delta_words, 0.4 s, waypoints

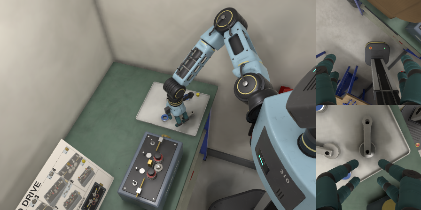R -21 1070 664, 0 100 -1, 56 -1 -83, 34, tips 19 -25 131, 19 25 131, -19 25 131, -19 -25 131. L 28 761 55, 0 100 0, -26 0 97, 112, tips 19 66 131, 19 -66 131, -19 -66 131, -19 66 131. Base. Camera 1978, -8 82 57, 100 10 0

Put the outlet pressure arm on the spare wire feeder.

R right 1 down 4 tipaway 0 close 1t500500500i500501499m500500500r500500500 L right 0 tipaway 0 B500500500
